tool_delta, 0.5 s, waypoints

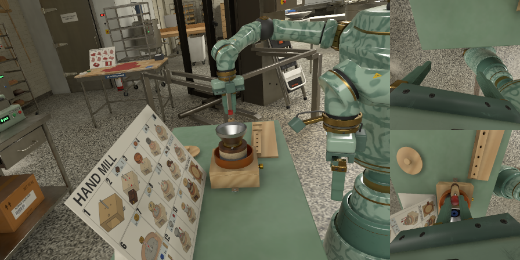R 81 370 957, 0 100 0, 99 0 14, 19. L 257 379 489, 0 100 0, 40 0 91, 108. Base. Camera 598, -6 41 91, 99 14 0

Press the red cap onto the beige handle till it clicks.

R502501513500500500491 L500500499 B500500500
